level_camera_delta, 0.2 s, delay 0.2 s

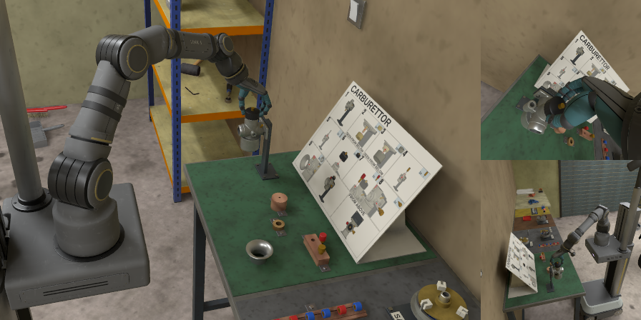R 76 687 1246, -2 100 0, 100 2 7, 33, tips 14 16 104, 21 61 105, 5 63 105. Base. Camera 903, 4 56 82, 100 -6 0

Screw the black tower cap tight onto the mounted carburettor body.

R501498498499558498485t499519496i498488497m500490497 B500500500
